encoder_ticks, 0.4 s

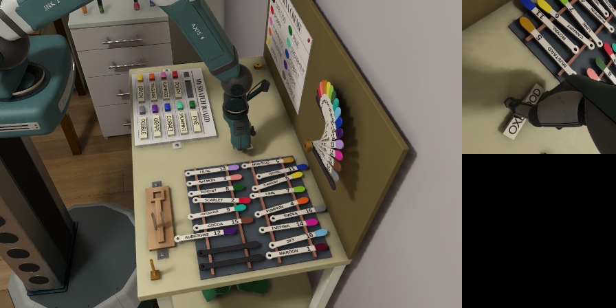R joints 4 52 99 29 79, 565 0 813, -7 60 -80, 9 -79 -60, 0, tips 64 41 114, 21 47 120, 5 40 64. Torso joints 675. Base. Camera 444 -781 1633, 9 66 -75, 99 -12 2
2095,2637,3175,2381,2947,0,64,41,114,21,47,120,5,40,64,675,0,0,2048

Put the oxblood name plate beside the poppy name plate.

2095,2641,3175,2377,2947,0,55,50,115,21,47,120,5,40,64,675,0,0,2048
